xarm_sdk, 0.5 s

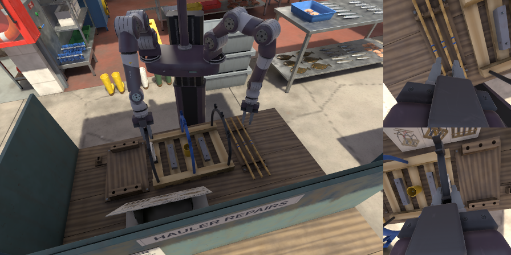R 515 -127 260, 32 11 -94, 34 -94 1, 22. L 292 395 170, 34 -6 -94, -19 -98 0, 29. Base. Camera 1114 207 1033, -65 -11 -75, -11 99 -5
right.set_servo_cartesian([515.4, -126.9, 259.5, 179.6, -19.8, 20.1])
right.set_gripper_position(201)
left.set_servo_cartesian([291.8, 395.1, 169.8, -179.8, -20.2, -10.9])
left.set_gripper_position(264)
base.move(0.0, 0.0, 0.0)

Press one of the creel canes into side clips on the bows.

right.set_servo_cartesian([500.2, -132.5, 305.2, 179.6, -20.0, 20.1])
left.set_servo_cartesian([333.4, 376.6, 117.7, -179.5, -21.7, 8.6])
base.move(0.1, 0.0, 0.0)
